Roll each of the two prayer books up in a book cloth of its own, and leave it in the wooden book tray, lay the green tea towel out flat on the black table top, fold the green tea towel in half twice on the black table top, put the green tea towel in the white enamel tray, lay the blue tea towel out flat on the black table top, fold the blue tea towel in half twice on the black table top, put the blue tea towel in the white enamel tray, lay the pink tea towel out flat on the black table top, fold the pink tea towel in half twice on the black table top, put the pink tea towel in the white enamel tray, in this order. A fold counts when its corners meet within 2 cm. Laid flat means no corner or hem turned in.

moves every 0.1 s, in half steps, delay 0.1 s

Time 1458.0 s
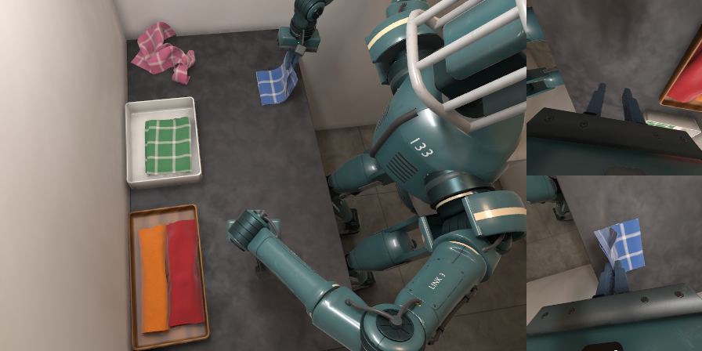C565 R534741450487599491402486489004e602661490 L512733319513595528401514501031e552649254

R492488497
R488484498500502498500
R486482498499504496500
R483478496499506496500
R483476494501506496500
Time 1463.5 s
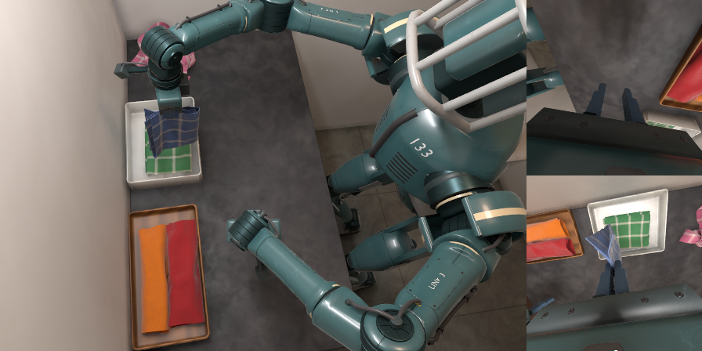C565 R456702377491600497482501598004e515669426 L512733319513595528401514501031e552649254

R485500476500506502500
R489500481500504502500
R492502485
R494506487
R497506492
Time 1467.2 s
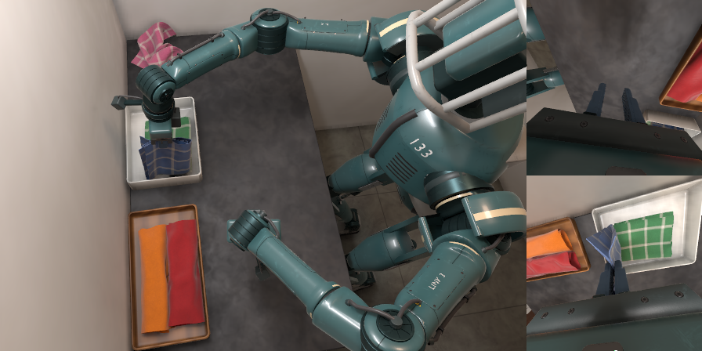C565 R452724373491599490485509598004e515680424 L512733319513595528401514501031e553650254

R497512525490500499500
R496512527488500498500
R496514527488500498500
R496516527490500497500
R496516527490500499500
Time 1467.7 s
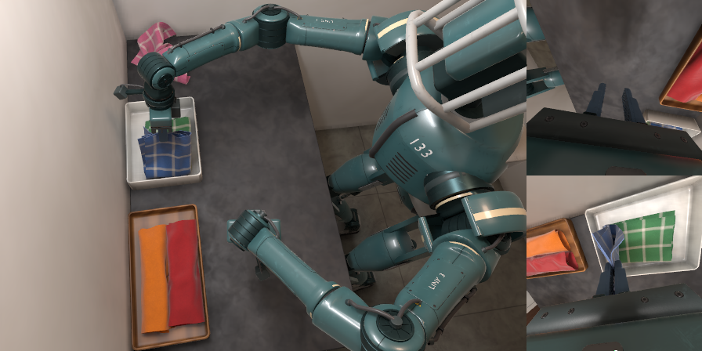C565 R450728381493598480485519597004e516684432 L512733319513595528401514501031e553650254

R496518529488500500500
R498522531488500498500
R496524531490500497500
R496524529490500499500
R496526529490498499500
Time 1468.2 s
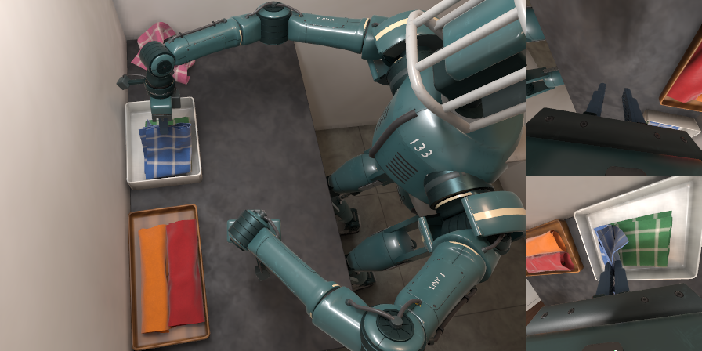C565 R449734389494595470484529594004e519688438 L512733319513595528401514501031e553650254

R496528531490498499500
R496530531492500497500
R496530531492500497500e508506513
R496530529492500499500e506508511
R497526525492500499500
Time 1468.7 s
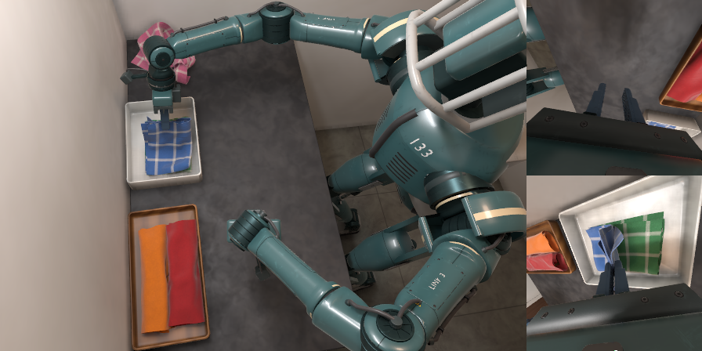C565 R448742397496592462484537592004e521692442 L512733319513595528401514501031e552649254

R498522516
R499512508498500500500
hold
hold
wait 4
R499508506498500500500
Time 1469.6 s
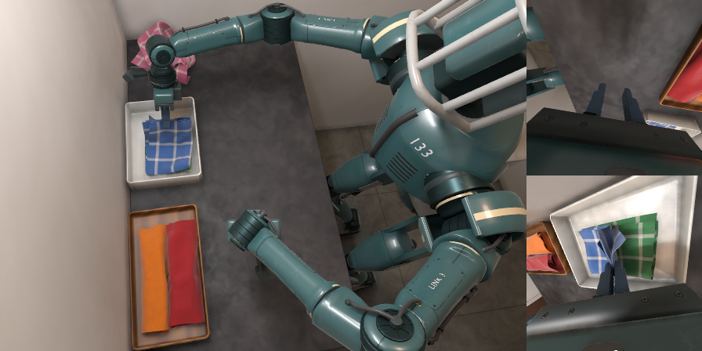C565 R448744398496592460484539591004e522693443 L512733319513595528401514501031e552649254

R498518512496500499500
R497526519496500499500
R496528519496500499500
R497528519496500501500
R498524516
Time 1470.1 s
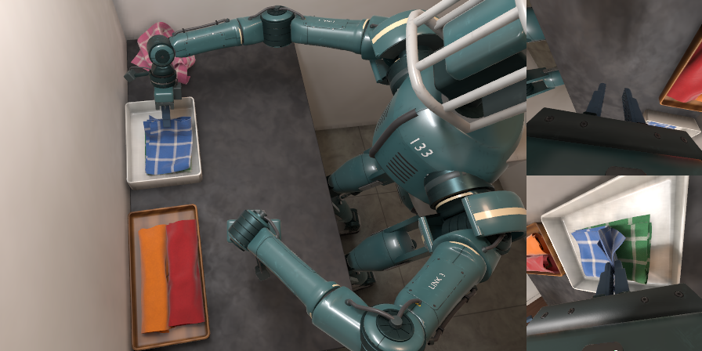C565 R447750402497590457485542590004e522696442 L512733319513595528401514501031e552649254

R500520512
R499516510
R497514508
R497512508
R499510506
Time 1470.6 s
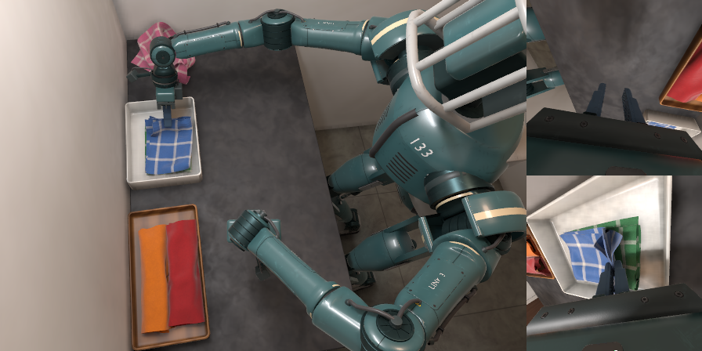C565 R447754405496590457484542589004e522698441 L512733319513595528401514501031e552649254

R501510506
R501508504
hold
R500502500
hold
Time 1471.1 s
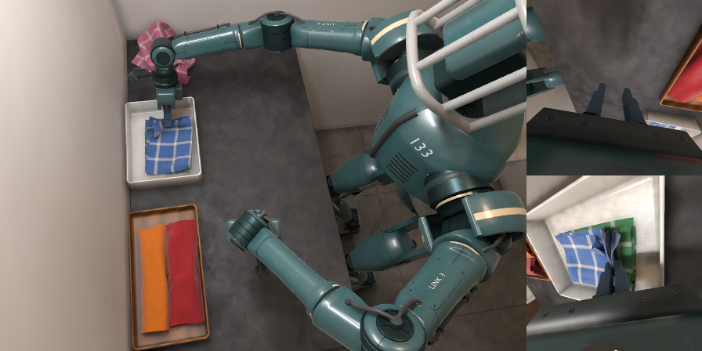C565 R446756406496590457484542589004e522698441 L512733319513595528401514501031e552649254

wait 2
R500500500500500500510
R500500500500500500507
R500500500502500500500
R500500498504500499503
R500500498
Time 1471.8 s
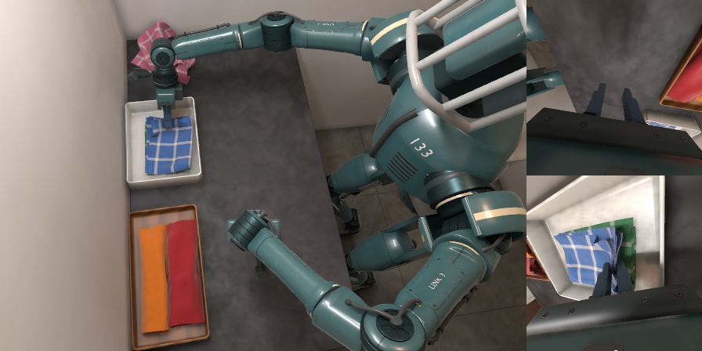C565 R446757406496591458484541590012e522698441 L512733319513595528401514501031e552649254

R500500500504500499500
R500498502504500501500
R500494502504500501500
R501490506506500501500
R501484506508500501500
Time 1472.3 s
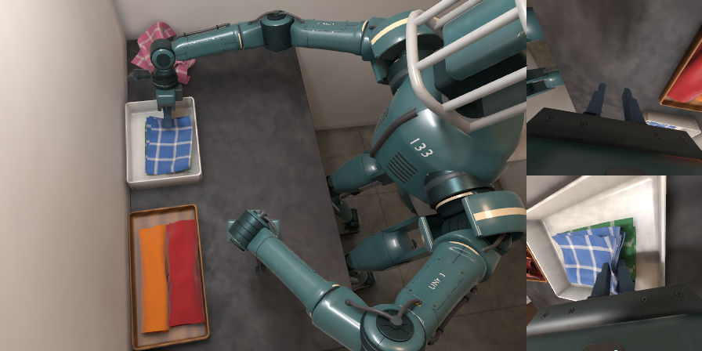C565 R447756407496592461484538591014e522697442 L512733319513595528401514501031e552649254

R501480506508500501500
R499480508506500501503
R499480508506500501500
R501480508506500501500
R503480506506500501500
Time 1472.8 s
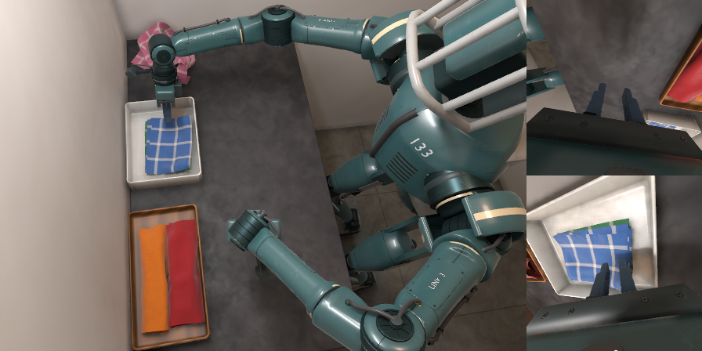C565 R447750409494595468484530594017e522695444 L512733319513595528401514501031e552649254

R503480506506500499500
R503478506506500499500
R505476505506502501500
R507474505
R509474505504500499500
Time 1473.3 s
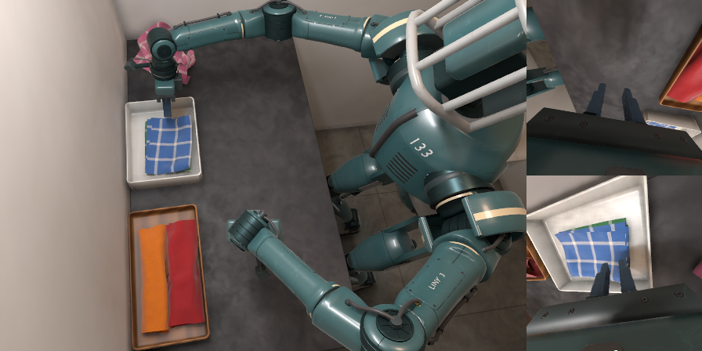C565 R448744410494596473485525595017e523692447 L512733319513595528401514501031e552649254

R509474505506500499500e502480512
R509474505506500501500
R509474505
R509476505504500499503
R509476505504500499500
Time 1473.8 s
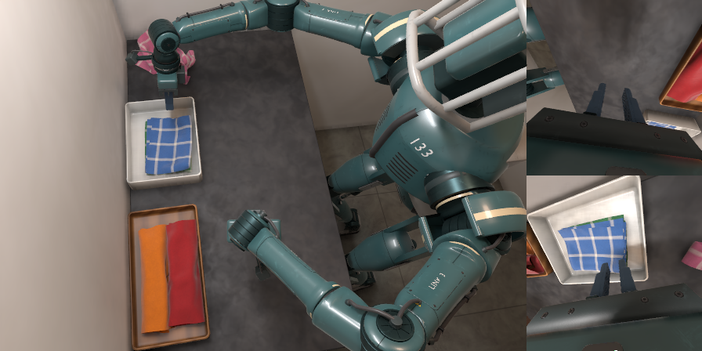C565 R450737412493597478485521597019e524688451 L512733319513595528401514501031e552649254

R508478503
R509482505502500500500
R506484503
R504486501502500502500
R504490501502500502500
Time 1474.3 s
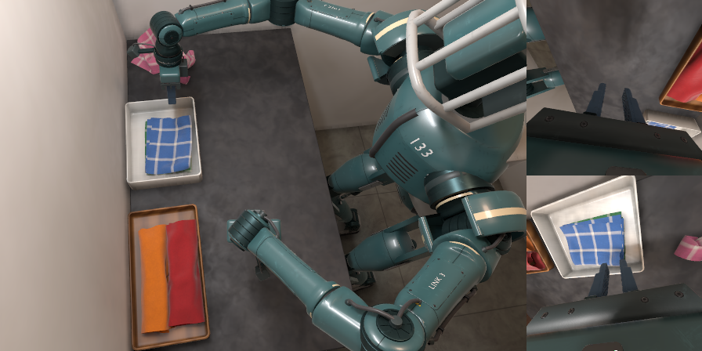C565 R452732413493598480484519597020e525686453 L512733319513595528401514501031e552649254

R502494502502500500500
hold
hold
hold
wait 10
R501500510502506500500
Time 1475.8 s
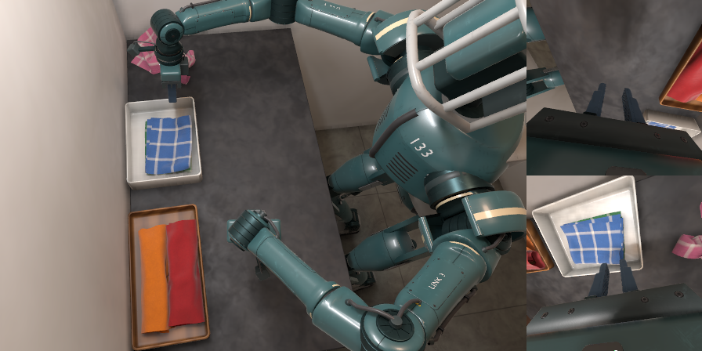C565 R453731413493598481484518597020e525686453 L512733319513595528401514501031e552649254

R502500518502512498500
R504502526501516496500
R506502529503518495503
R507502533506520497500
R507500535506522497500
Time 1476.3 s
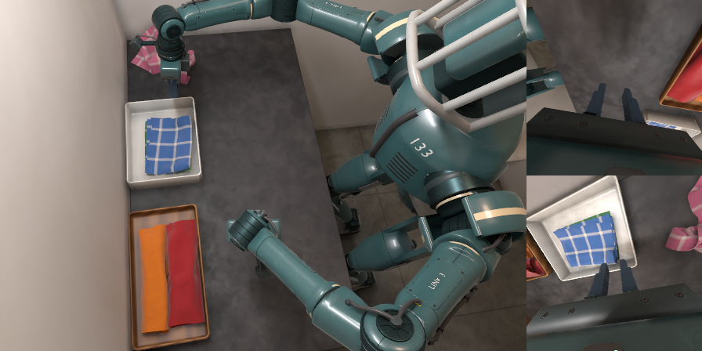C565 R454731420493599485500515599023e527685456 L512733319513595528401514501031e552649254

R506500542504526497500
R508502541504528497500
R508502543505528495500
R508502543505528495503
R506502544506528497500
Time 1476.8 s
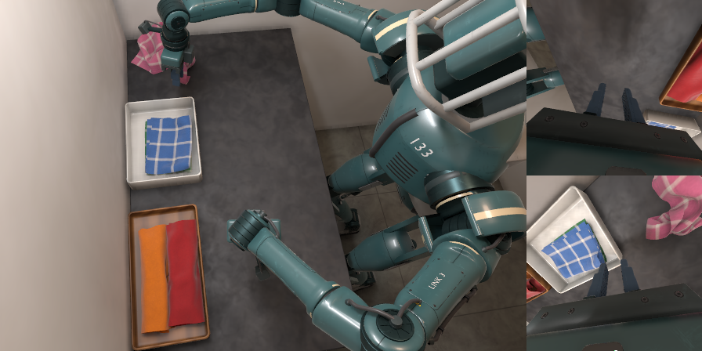C565 R456732430493599490523511597024e530685460 L512733319513595528401514501031e552649254

R506502544506528499500
R506502542506528499500
R506502542506528497500e510488513
R505502538504526497500e508488511
R503502536504524499503e512500511
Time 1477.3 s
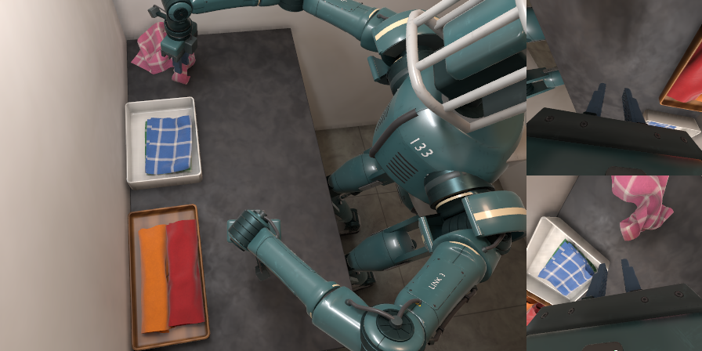C565 R457732442494600497550506587026e532683464 L512733319513595528401514501031e552649254

R503506534504524501500e507504509
R503506534504524501500
R503508534504524499500
R503512534504526499500
R501514534504526501500
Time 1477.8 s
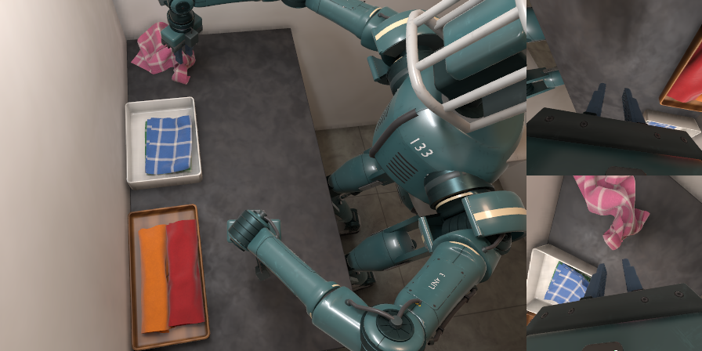C565 R458734451494600502567503575029e534684466 L512733319513595528401514501031e552649254

R501516534504526501503
R501520534502526502500
R503522534502526502500
R503520534505526503500
R501520534505524503500
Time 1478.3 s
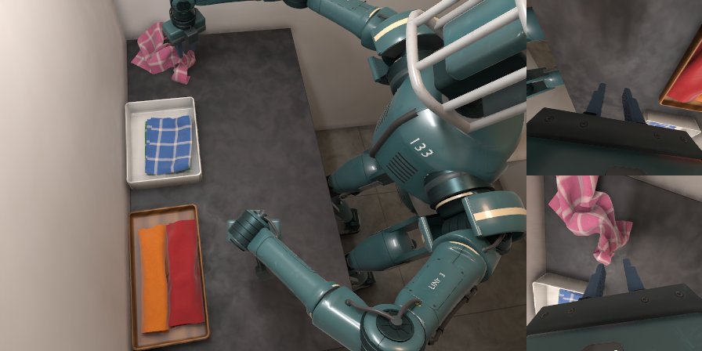C565 R458739460493600507583502556032e536686468 L512733319513595528401514501031e552649254

R500524532502524502500
R500524530502524502500
R500522528505522503500
R502520526505520503503
R502520526503520504500
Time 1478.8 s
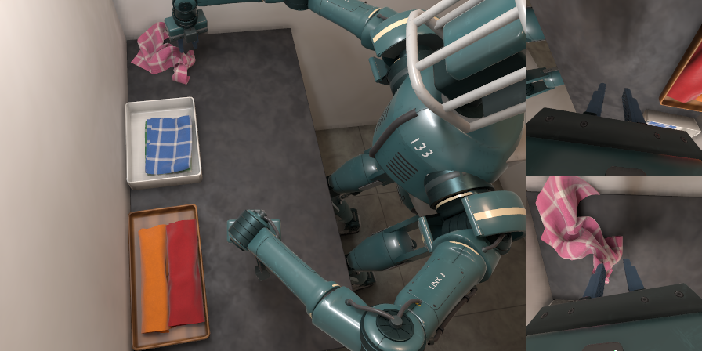C565 R458746469493599512594503534033e537688468 L512733319513595528401514501031e552649254

R501518524502518502500
R501516520502516502500
R500514516500514502500
R500512514500510502500
R499508510502508502500
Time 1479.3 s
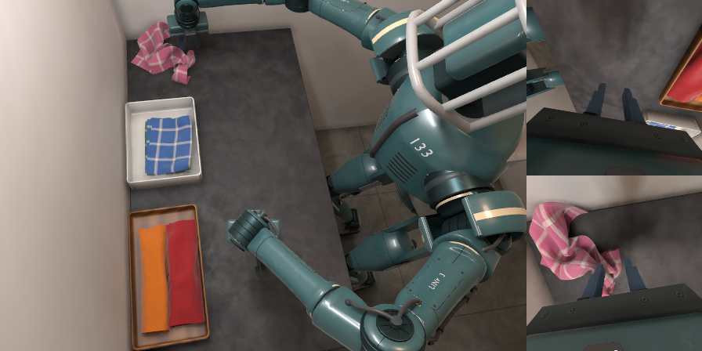C565 R458750474493599514598504521035e537690468 L512733319513595528401514501031e552649254

hold
R500500502
hold
hold
R500506502
R500512502498500500500
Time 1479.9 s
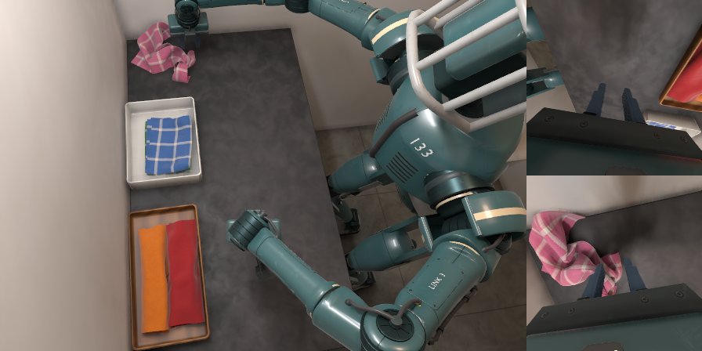C565 R458751475493599515598504519035e537690468 L512733319513595528401514501031e552649254

R498516502498500498500
R499518504
R499518504500500498500
R500518502498500498497
R500518500498500498500
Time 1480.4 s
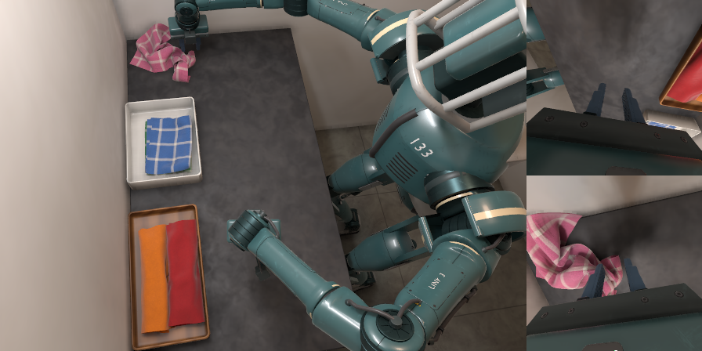C565 R458755476494599514598503519035e535692466 L512733319513595528401514501031e552649254

R500518500
R498518498500500498500
R498518498
R500518498498500498500
R500516500
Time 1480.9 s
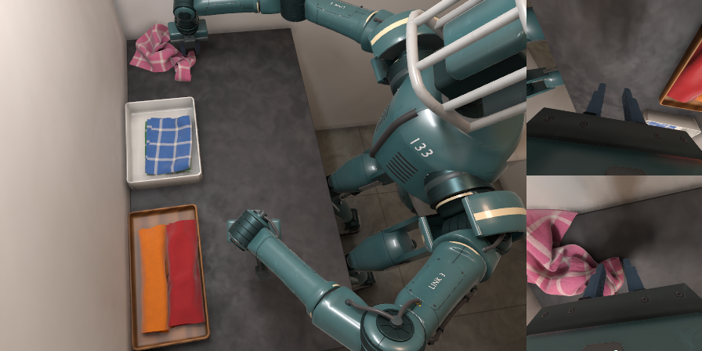C565 R458760476496599512598502518032e534694463 L512733319513595528401514501031e552649254

R500512498
R500508498
hold
hold
hold
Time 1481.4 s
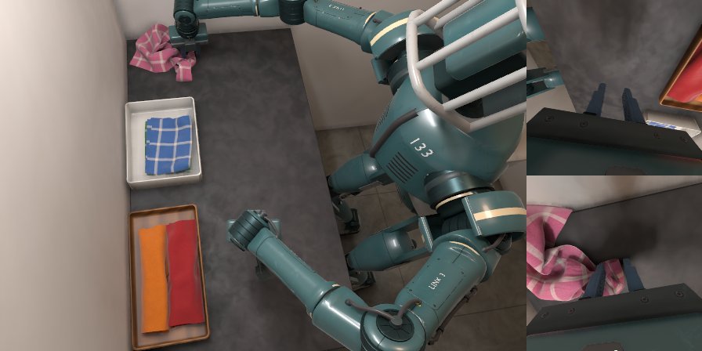C565 R458762476496599512598502518032e533695462 L512733319513595528401514501031e552649254

hold
R500500500500500500494
hold
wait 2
R500500500500500500490
R500500500500500500490
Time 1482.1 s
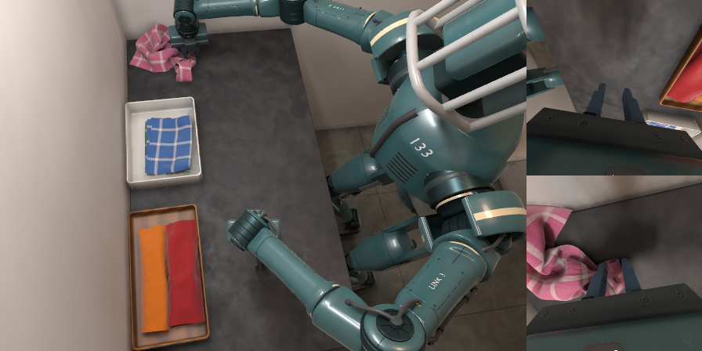C565 R458762476496599512598502518018e533695462 L512733319513595528401514501031e552649254

hold
hold
R500500500500500500494
hold
hold
hold
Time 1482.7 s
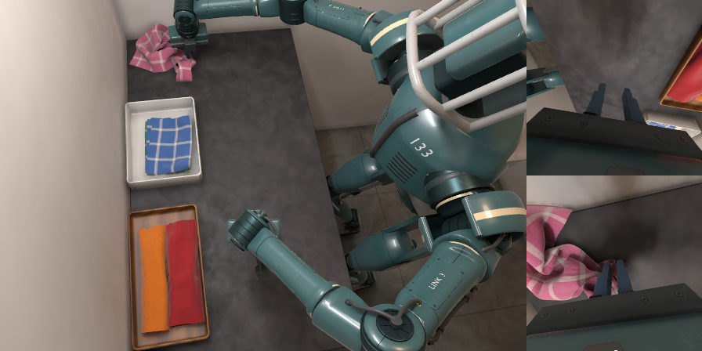C565 R458762476496599512598502518010e533695462 L512733319513595528401514501031e552649254

R500500500500500500496
hold
hold
hold
R500502500500500498495
hold
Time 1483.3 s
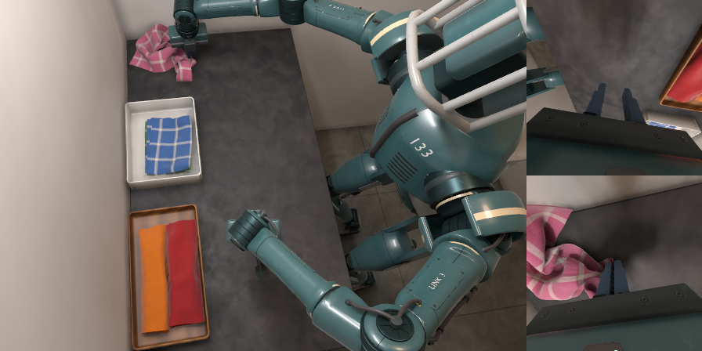C565 R458762476496599512598502518002e533695462 L512733319513595528401514501031e552649254

R500502500500500500500
Re503492504
hold
hold
hold
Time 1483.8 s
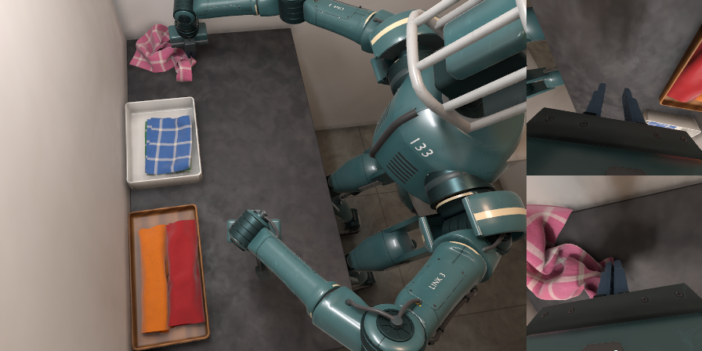C565 R458762476496599512598502519002e533694462 L512733319513595528401514501031e552649254

R500494500
R502486500498498500500
R504478499498496500500
R504474497498496500500
R503470495498496500500
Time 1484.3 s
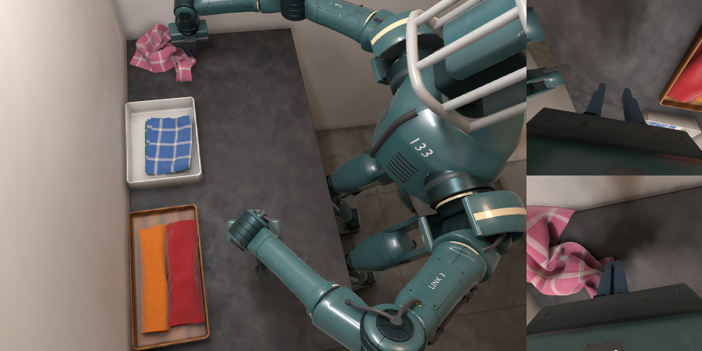C565 R459758475496599510598502521002e535692465 L512733319513595528401514501031e552649254

R506468497498494498500
R506468497498494498500
R506468497496494501500
R505466495496494501500
R509466495496492501500
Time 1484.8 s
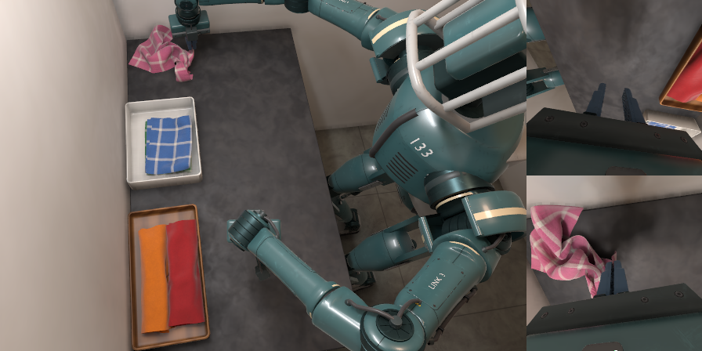C565 R460748474495600507596503527002e537689468 L512733319513595528401514501031e552649254

R509466493496490503500
R511468494496492503500
R507480495498494500500
R502492498
hold
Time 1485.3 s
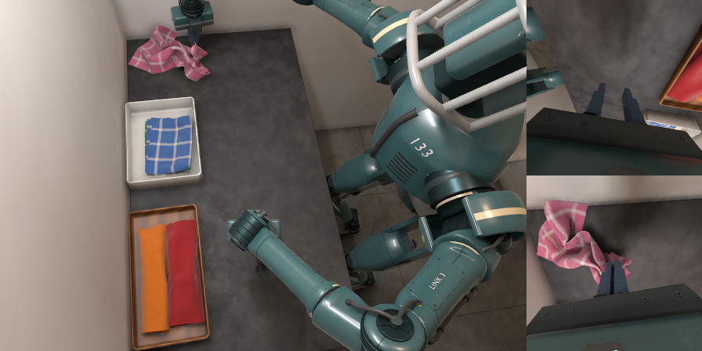C565 R462743473494600505595504532002e540687472 L512733319513595528401514501031e552649254

hold
hold
hold
hold
hold
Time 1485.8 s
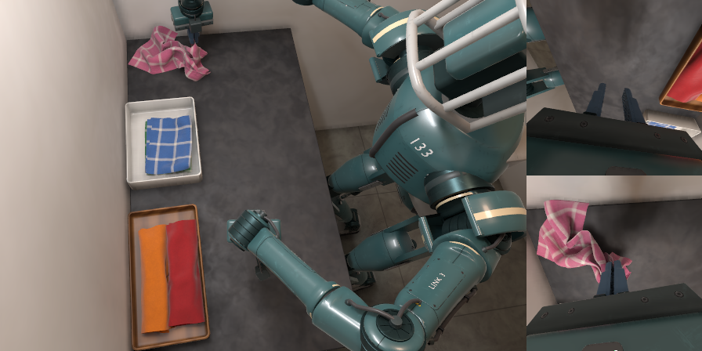C565 R462743473494600505595504532002e540687472 L512733319513595528401514501031e552649254

R508484497498496502500
R513466492497490505500
R517456490495486505500
R517458490495486505500
R517458490495486505500
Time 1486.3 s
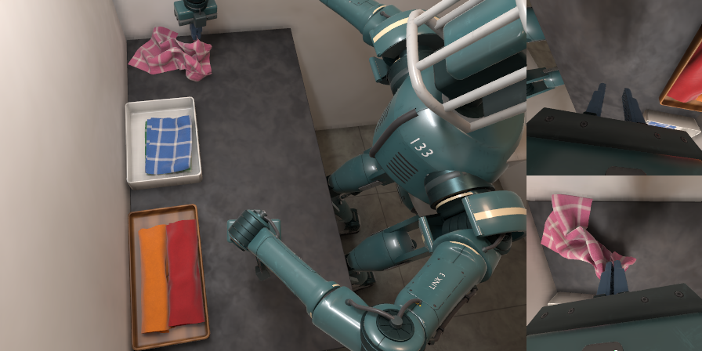C565 R466733471489599501591509541002e545684476 L512733319513595528401514501031e552649254

R518458487495484505500
R518456487495484505500
R518456487495484505500
R518456487497482505500
R518456485497482505500
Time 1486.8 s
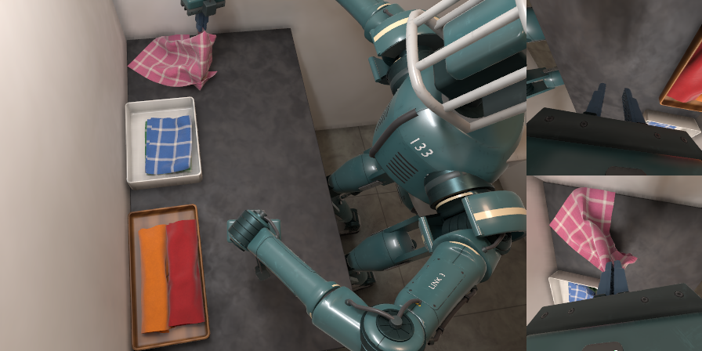C565 R471721468484599495582516555002e552681481 L512733319513595528401514501031e552649254

R520456483495482505500
R520456485495482507500
R518456485495482507500
R518456485497482505500
R518456483497482505500e513486508
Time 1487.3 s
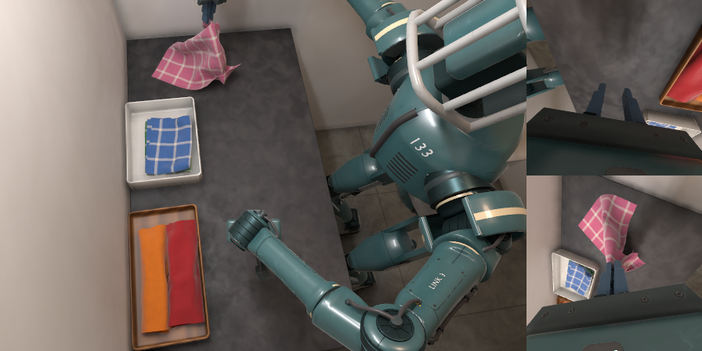C565 R476710464481598489572522566002e557678484 L512733319513595528401514501031e552649254

R516458482495482505500e511484507
R516458482494482503500
R516460484496482503500
R514458484496482503500
R516456482494482503500
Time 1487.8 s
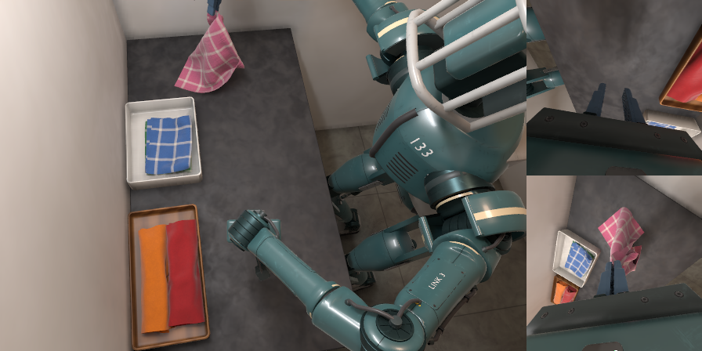C565 R480699459480596482559527576002e558675485 L512733319513595528401514501031e552649254

R515456478494480503500
R515456478495480505500 L500498502500498502500
R515456478493478505500 L499498504502498502500
R517454477492478503500 L499498506504498501500
R515454476492478503500 L497498508504496501500
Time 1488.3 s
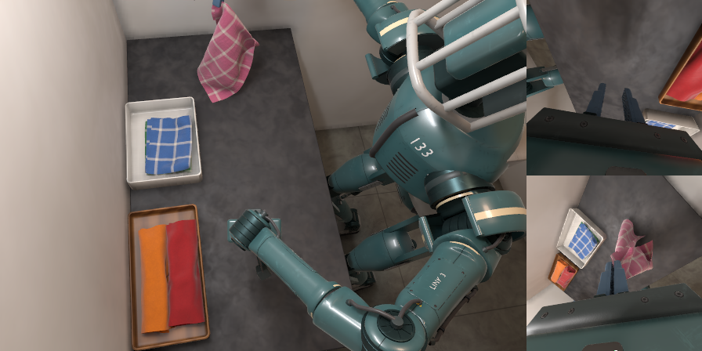C565 R485687453480594473542533584002e558674484 L512733320512595530401513500031e553649254

R515454474491478505500 L497496510505496503500
R517456474491478507500 L498494512507496505500
R515458474493480507500 L498494512509496505500
R514460472493480505500 L496494513508494503500
R512462472491478505500 L496496515508494503500
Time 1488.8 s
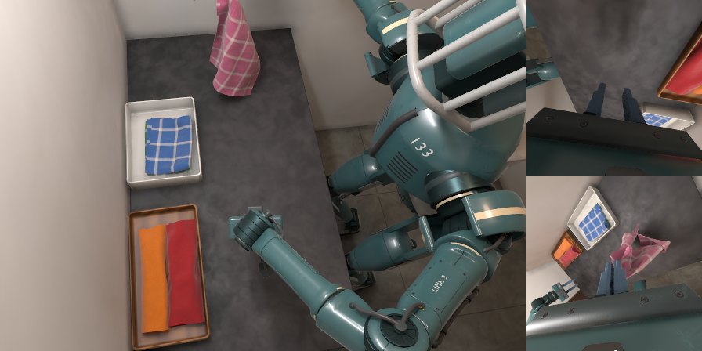C565 R489675446482591462523541588002e555672483 L511731323507593536401509496031e554650253

R510466470493480507500 L494494517511494505500
R510470470495482509500 L495492519511494507500
R510474468495482509500 L497492519511492507500
R506478469495482507500 L495492521511492505500
R504482469495482507500 L495492521513492504500
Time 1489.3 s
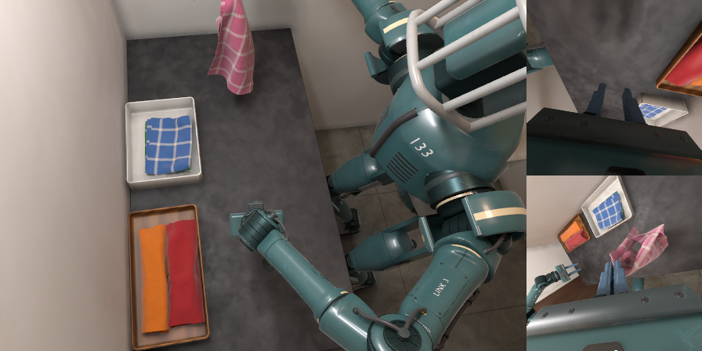C565 R492667437483587453502547588002e552671481 L509729329499589546401505490031e555651251

R504484467497482506500 L495492521513492506500
R505484463497482506500e491492493 L495492521513494506500
R503484461497482506500 L495492521515494504500
R502486459499482506500 L495492521515492504500
R502488455499482506500 L493492523513492506500
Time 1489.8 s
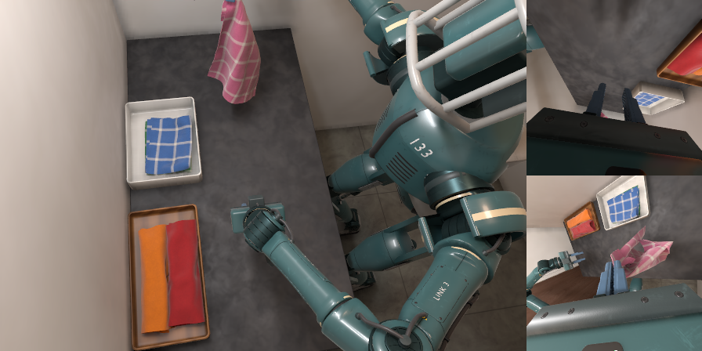C565 R493663428486585449485549586002e548669479 L508727334492583556401502484031e556653249

R502488455499482506500 L495492523513492506500
R502488455497482506500 L495492521515494504500
R502488455497482505500 L495492521515494504500
R500490454499484504500 L495492521515494504500
R500490454499484504500 L495494521513494504500
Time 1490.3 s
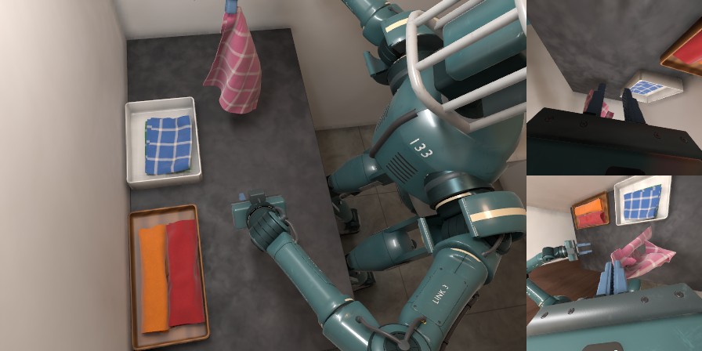C565 R493660415491584446468549581002e542668474 L506725341484573566403500477031e556655248

R500490456499484504500 L495494519513494504500
R500490458497484505500 L495492519513494504500
R500492458497484505500 L495492519512494502500
R501492460498484502500 L496494517512494502500
R501492462498486502500 L496494517510496503500
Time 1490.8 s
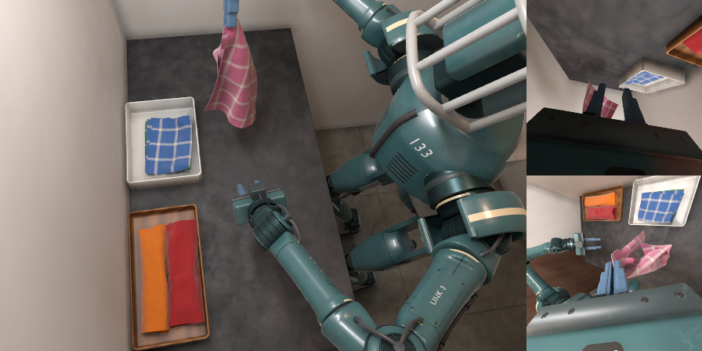C565 R493657403497582443454549574002e535667467 L505723346478565573404500471031e555657248

R499494466498488502500 L496494515508496503500
R500494468499490504500 L496494515508496503500
R500494472498490502500 L498496512508498503500
R501496476498492502500 L499496510508498501500
R499498480498492502500 L499498506506498501500
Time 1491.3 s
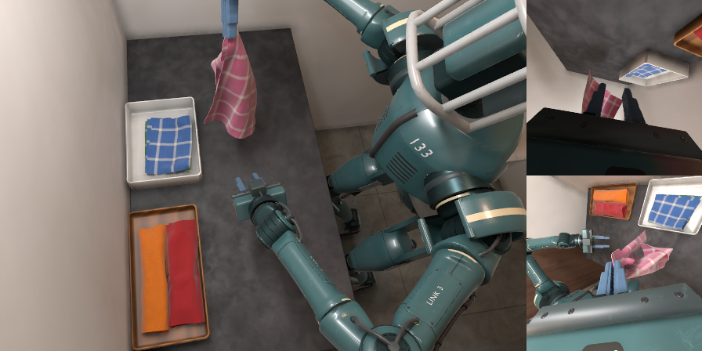C565 R494656396500582442447549570002e531666462 L504722349475559577405500469031e555659248

R500498486 L499498506504498501500
R501498492
R499498496500498500500
hold
R500500500
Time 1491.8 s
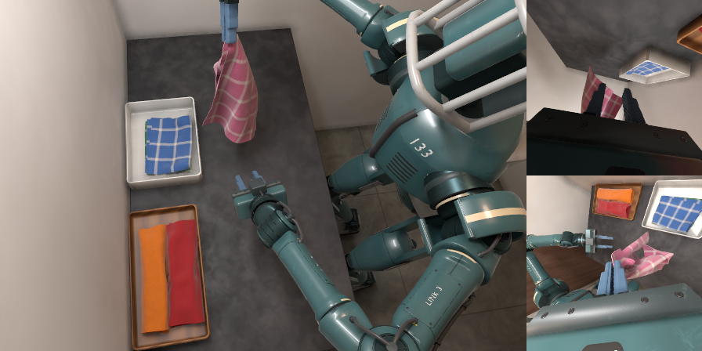C565 R493655393501581442445549568002e530665461 L504722350474558577405500468031e554660248

hold
hold
hold
hold
hold
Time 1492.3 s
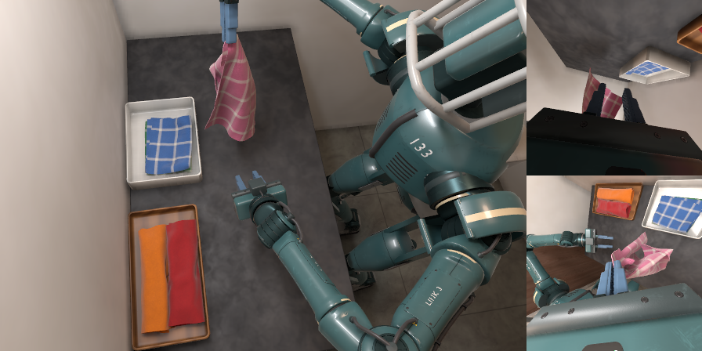C565 R494655394501581442445549568002e530665461 L504722350474558577405500468031e554660248

hold
hold
hold
hold
hold
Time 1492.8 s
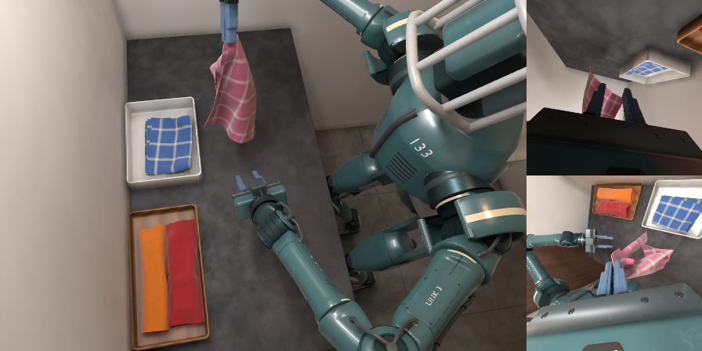C565 R494655394501581442445549568002e530665461 L504722350474558577405500468031e554660248

hold
hold
hold
hold
hold
hold
